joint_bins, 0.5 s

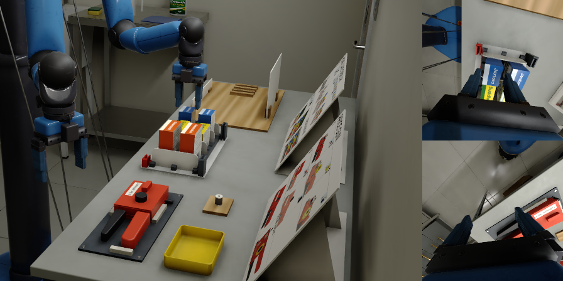R joints 59 8 104 0 -111 -31, 281 -558 125, 0 -1 -100, 48 88 0, 94. L joints -32 10 99 0 -110 -60, 432 -2 119, 0 0 -100, 100 -3 0, 50. Torso joints 817. Base. Camera 805 -1631 683, -17 91 -38, 98 20 6

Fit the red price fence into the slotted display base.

128 128 127 128 128 128 255 174 99 171 128 119 82 135 128 128 128 128
